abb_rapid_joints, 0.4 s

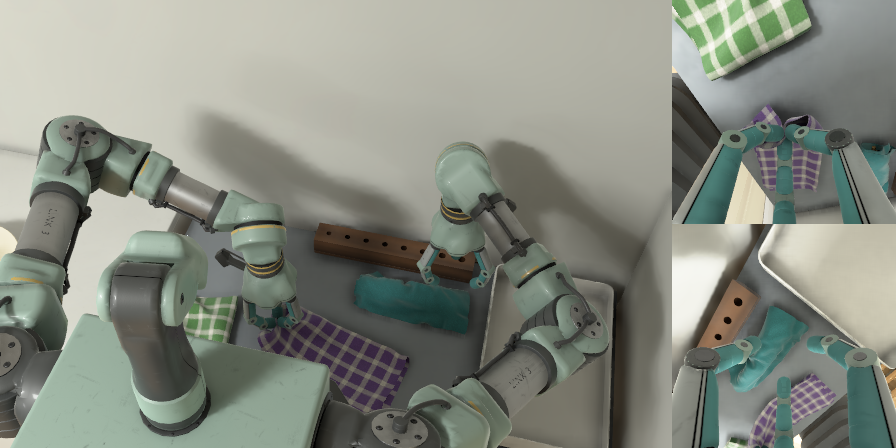R joints 64 34 -57 89 118 -140 -87, 547 -246 119, 0 -7 -100, -99 -10 1, 60, tips 0 -38 147, 33 19 147, -33 19 147. L joints 90 19 -112 111 -121 78 84, 414 33 64, 0 -7 -100, 98 22 -2, 2, tips 0 10 143, 7 -5 143, -8 -4 143. Torso joints 390. Camera -302 -239 1205, 63 15 -76, 24 -97 0
T_ROB_R: MoveAbsJ [64.4,34.2,-57.4,88.9,118.2,-139.7,-87.5], vmax, fine, tool0;
T_ROB_R: g_MoveTo 59.9;
T_ROB_R: Set_thumb [0.0,-38.0,146.9];
T_ROB_R: Set_index [32.8,18.9,146.8];
T_ROB_R: Set_middle [-33.0,19.0,146.9];
T_ROB_L: MoveAbsJ [89.9,19.2,-111.9,110.9,-120.6,77.6,84.0], vmax, fine, tool0;
T_ROB_L: g_MoveTo 2.4;
T_ROB_L: Set_thumb [0.0,10.2,143.1];
T_ROB_L: Set_index [7.3,-4.6,142.9];
T_ROB_L: Set_middle [-7.9,-3.5,142.7];
Set_torso [390.3];

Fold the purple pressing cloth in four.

T_ROB_R: g_MoveTo 60.2;
T_ROB_R: Set_thumb [0.0,-38.1,146.9];
T_ROB_R: Set_index [33.0,18.9,146.8];
T_ROB_R: Set_middle [-33.2,19.0,146.9];
T_ROB_L: MoveAbsJ [92.0,14.6,-111.0,109.8,-118.8,81.0,84.9], vmax, fine, tool0;
T_ROB_L: g_MoveTo 13.7;
T_ROB_L: Set_thumb [0.0,-7.5,132.0];
T_ROB_L: Set_index [-16.3,9.1,123.8];
T_ROB_L: Set_middle [15.9,9.3,124.4];
